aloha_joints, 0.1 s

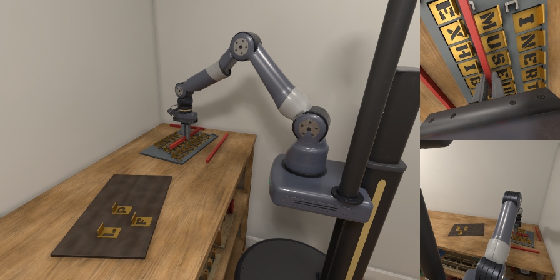R joints 11 51 67 1 62 86, 599 -106 50, 0 1 -100, 99 -14 0, 11. Torso joints 503. Base. Camera 158 847 468, 29 -88 -39, -95 -32 1
[0.199, 0.898, 1.161, 0.012, 1.084, 1.505, 0.10, 0.503, 0.000, 0.000, 0.000]

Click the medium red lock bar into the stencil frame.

[0.200, 0.888, 1.193, 0.015, 1.033, 1.501, 0.00, 0.503, 0.000, 0.000, 0.000]
